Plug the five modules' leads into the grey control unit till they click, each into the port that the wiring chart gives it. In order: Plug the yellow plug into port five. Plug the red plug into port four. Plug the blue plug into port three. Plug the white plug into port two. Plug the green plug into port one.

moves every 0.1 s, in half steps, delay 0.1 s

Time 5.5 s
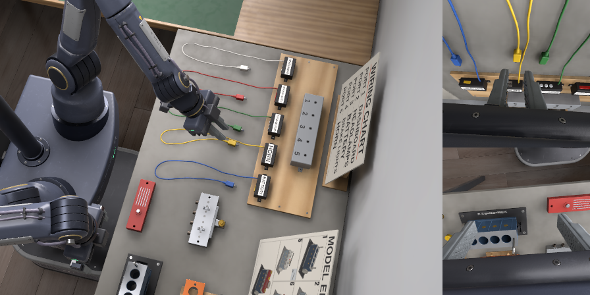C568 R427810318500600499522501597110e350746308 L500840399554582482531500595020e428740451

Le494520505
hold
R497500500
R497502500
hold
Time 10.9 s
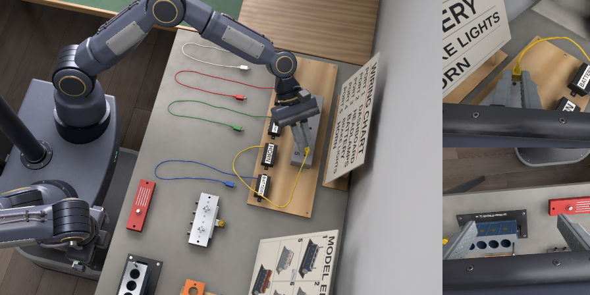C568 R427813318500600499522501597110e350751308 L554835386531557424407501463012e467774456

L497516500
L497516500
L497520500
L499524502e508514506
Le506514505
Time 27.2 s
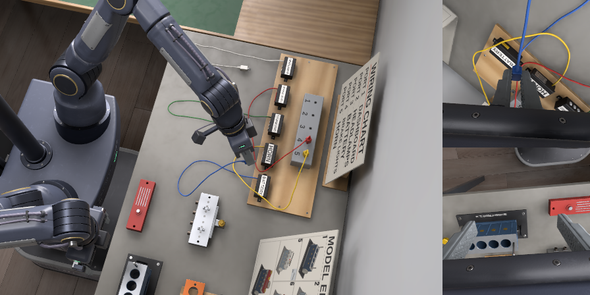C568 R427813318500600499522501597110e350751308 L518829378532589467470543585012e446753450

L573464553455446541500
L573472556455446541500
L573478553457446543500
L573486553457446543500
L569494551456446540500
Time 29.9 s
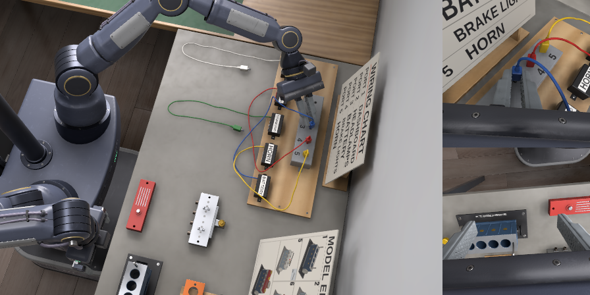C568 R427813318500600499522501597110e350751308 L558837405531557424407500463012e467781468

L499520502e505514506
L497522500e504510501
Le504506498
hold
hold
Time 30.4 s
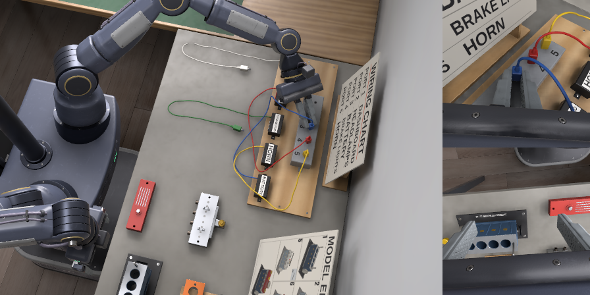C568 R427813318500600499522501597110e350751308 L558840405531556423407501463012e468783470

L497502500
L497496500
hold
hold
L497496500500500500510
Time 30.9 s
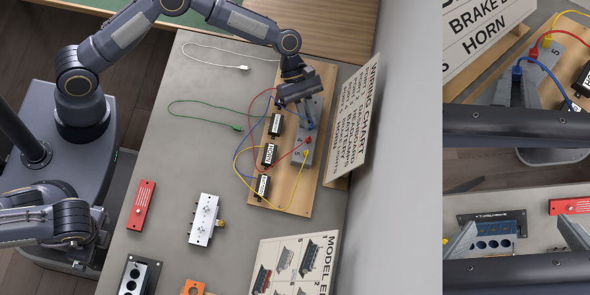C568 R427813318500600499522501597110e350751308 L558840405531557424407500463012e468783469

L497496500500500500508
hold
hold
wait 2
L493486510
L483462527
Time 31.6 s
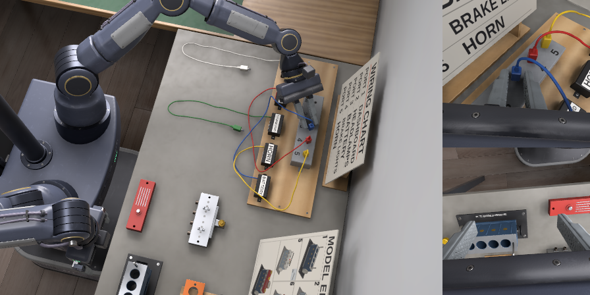C568 R427813318500600499522501597110e350751308 L558840405531557424407500463020e468783469

L468444544509512491500
L455446551528532476500
L445454559542546466500
L438464561549552464500
L432474566550554462500
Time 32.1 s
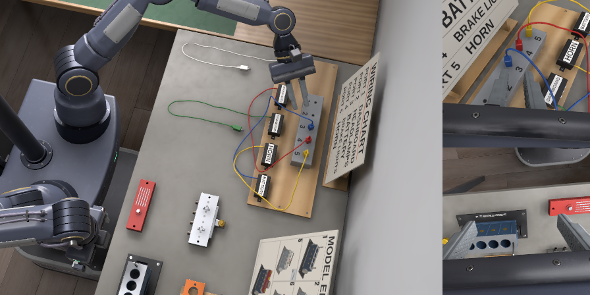C568 R427813318500600499522501597110e350751308 L550829416526565429403519482020e459773472

L425480569551554461500
L421488571551554461500
L419494570550556462500
L423504568549554464500
L424510566550554462500
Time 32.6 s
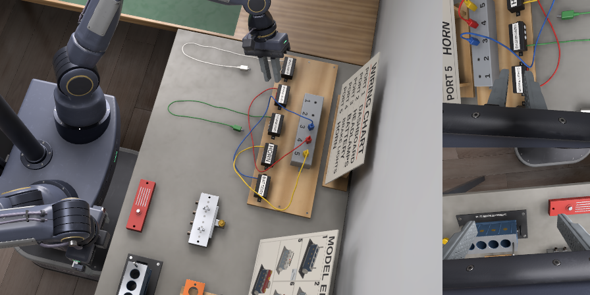C568 R427813318500600499522501597110e350751308 L531825433523584452421545541020e442759474

L427516563550554462500
L433520558550554462500
L443528555550554462500
L449532549550554462500
L462536542550552462500
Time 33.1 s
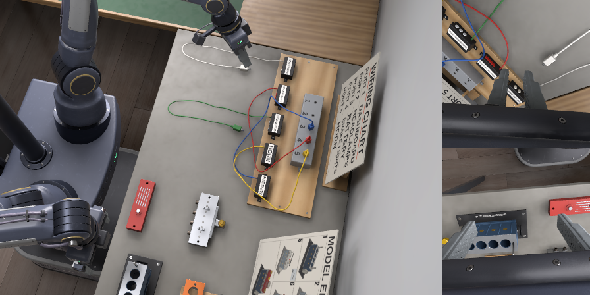C568 R427813318500600499522501597110e350751308 L514829449537590477467535588020e420748471

L475542534550554462500
L489548525541546468500
L505552516525530479500
L511542508513514489500
L509522501505504496500
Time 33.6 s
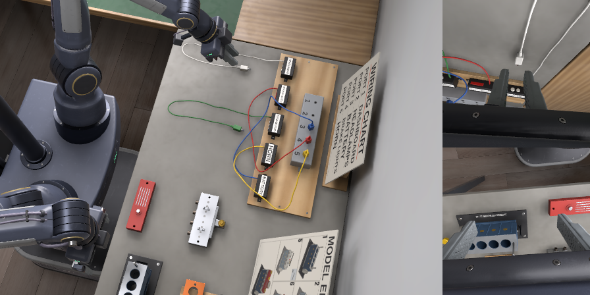C568 R427813318500600499522501597110e350751308 L509841457556583491512503599020e414746469

hold
hold
hold
L506510499500500500500
L514524498500502500500
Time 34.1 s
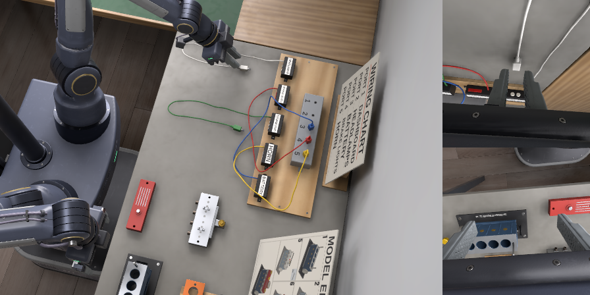C568 R427813318500600499522501597110e350751308 L510844457557582492514500599020e416747470

L520530497
L518526496
L514520498
L508512499
hold
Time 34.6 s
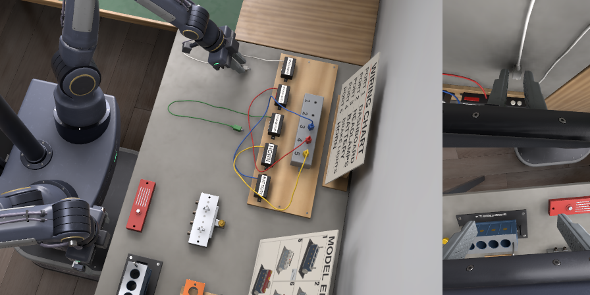C568 R427813318500600499522501597110e350751308 L514850456556582491515500599020e424750472

L500500500
hold
L499500502500500500480
hold
L498498499
L498498499
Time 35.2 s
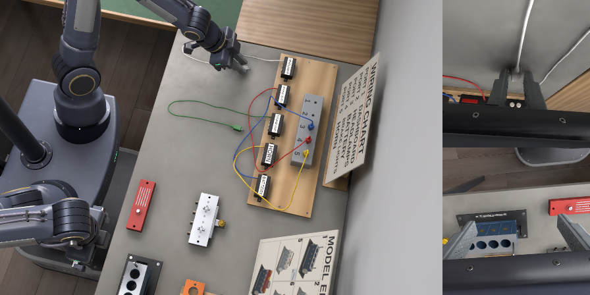C568 R427813318500600499522501597110e350751308 L515851456557582491515500599017e425750473

hold
hold
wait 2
L502474497495494504500e488498506
L508448493489486509500e479494505
L516432485475470521500
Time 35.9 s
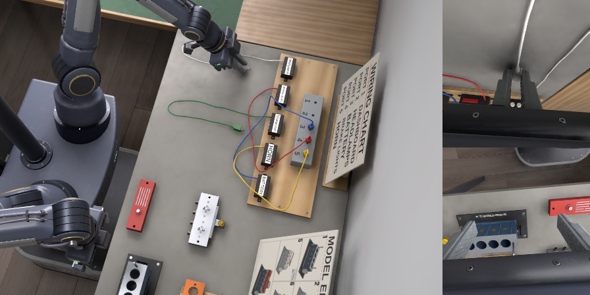C568 R427813318500600499522501597110e350751308 L515850456556582491514502599012e424750473

L524432473460458530500
L536434462454450536500
L540440455453450537500
L549444449453448537500
L553450447453448537500
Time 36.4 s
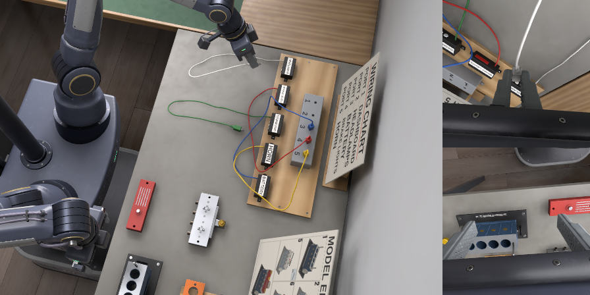C568 R427813318500600499522501597110e350750308 L522833449539590480474531591012e428752473

L556458444454450536500
L558464441454450536500
L562470439454448536500
L564478440454448536500
L560486442454448536500
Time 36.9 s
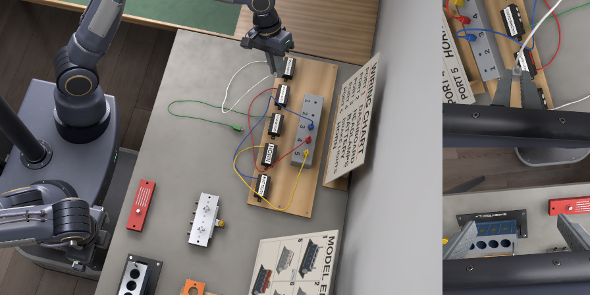C568 R427813318500600499522501597110e350750308 L538823434523587456426545550012e448761472

L557494445452448535500
L556504447452448535500
L554514453454448536500e543552502
L547524460454448536500e534546508
L540534470455450534500
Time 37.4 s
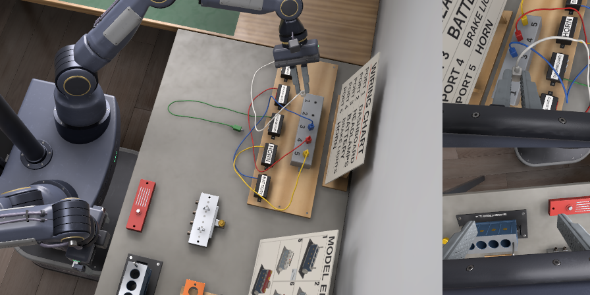C568 R427813318500600499522501597110e350751308 L553823420523571433403525494012e462774469

L529544477467462525500
L522548487478476516500
L510530493491490506500
hold
L498498499
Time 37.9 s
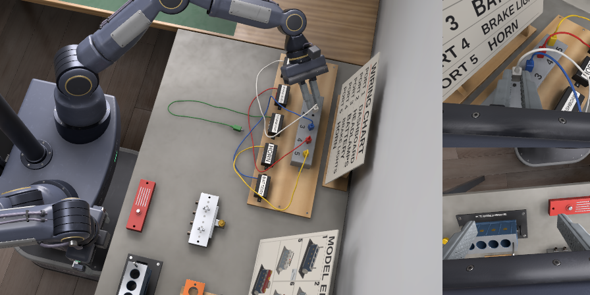C568 R427813318500600499522501597110e350751308 L561833415530557424407500463012e467782471

hold
hold
L497506500
L497516500
L499522502
L499520502
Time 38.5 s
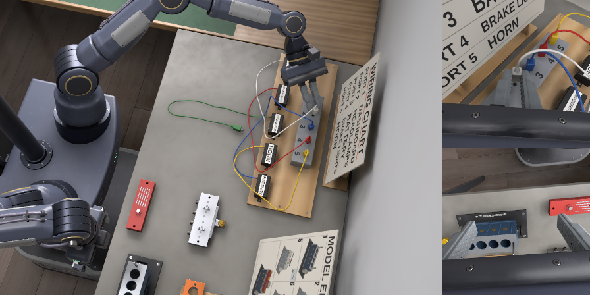C568 R427813318500600499522501597110e350751308 L561835415531558424407500463012e467783471

L497518500
L497516500
L499520502
L499522502
L500522500
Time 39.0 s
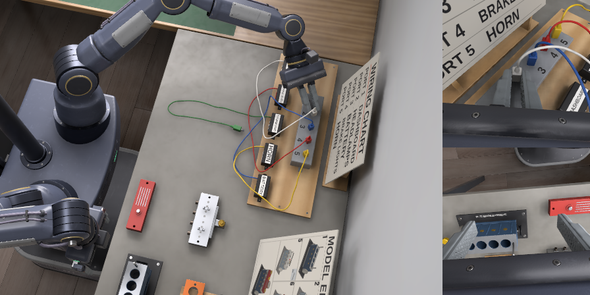C568 R427813318500600499522501597110e350750308 L561838415531557423407500463012e468785472

hold
hold
L499504502
L499498502
L499496502
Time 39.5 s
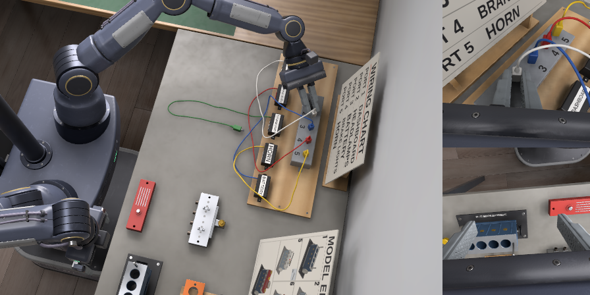C568 R427813318500600499522501597110e350750308 L561840415531557424407500463012e468785472

hold
hold
L499496502500500500510
L499496502500500500508
hold
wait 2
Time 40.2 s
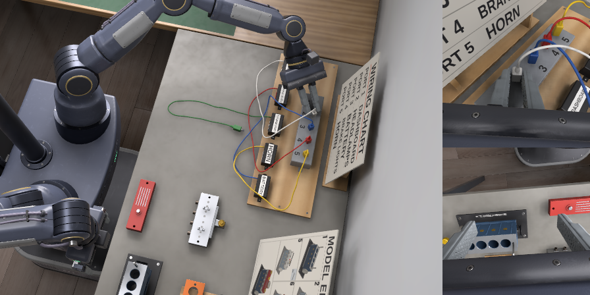C568 R427813318500600499522501597110e350751308 L561839415530557424407500463022e468785471

hold
L491484506501500498500
L477460518
L461442526511514488500
L448444524527536473500
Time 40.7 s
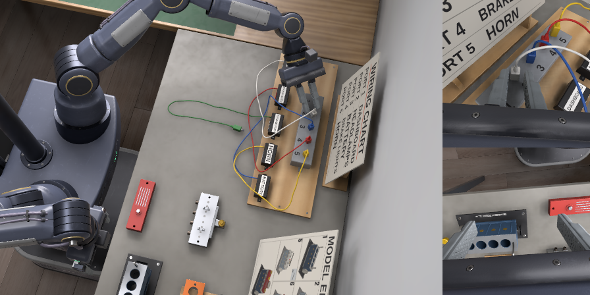C568 R427813318500600499522501597110e350751308 L559836417531558424407501463020e466782473

L438456517541552461500
L430466511545558456500
L422474505547560455500
L417480501547560455500
L414488496546558457500
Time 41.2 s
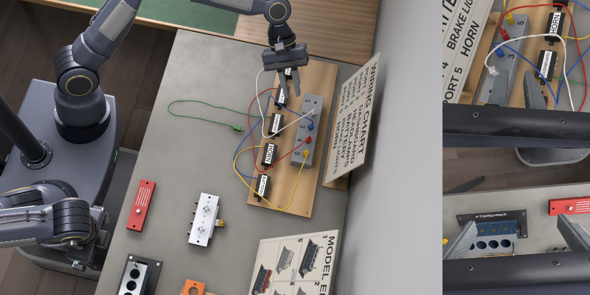C568 R427813318500600499522501597110e350751308 L543826421522573435407537510020e455768473

L412496495545558456500e430448501
L413504491545558456500
L415510490546558457500
L419516485546558457500
L423522483546558457500
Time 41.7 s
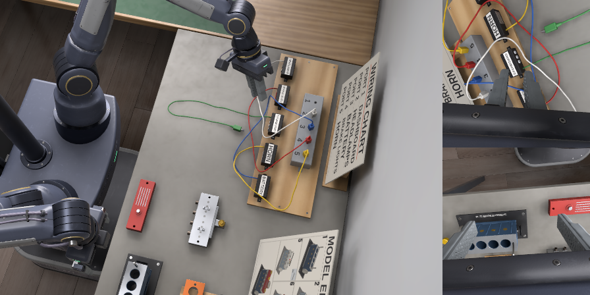C568 R427813318500600499522501597110e350750308 L522826419526586457447550568020e436754472

L433528483546558457500
L441532482545558456500
L454536481545558456500
L467540484543556457500
L485548484539546464500
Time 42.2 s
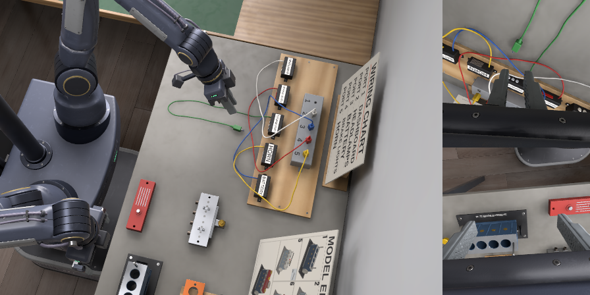C568 R427813318500600499522501597110e350750308 L506833414543587475508523597020e422747468

L500552483525530476500
L509544484514518488500
L506522495
hold
hold
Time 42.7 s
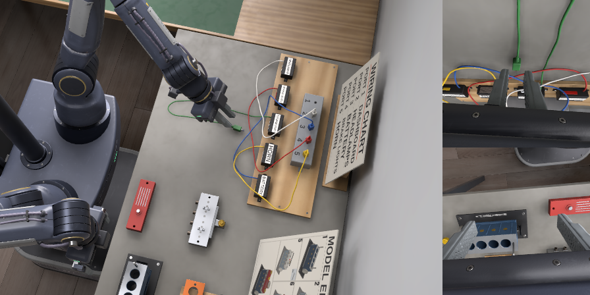C568 R427813318500600499522501597110e350750308 L505844411554582480535500594020e428748465

hold
hold
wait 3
L510512497
L518524493498502499500
L521530491
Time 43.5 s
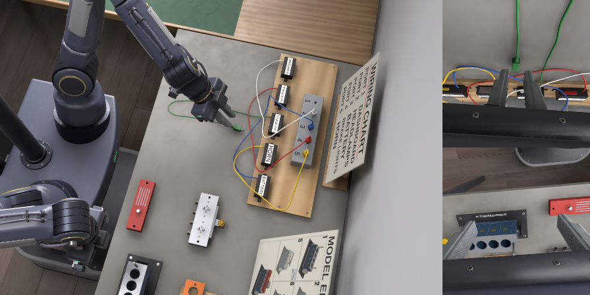C568 R427813318500600499522501597110e350750308 L505845411554582480535500594020e429748465

L518526493
L512520494
L507514498e520510500
L503506500
hold
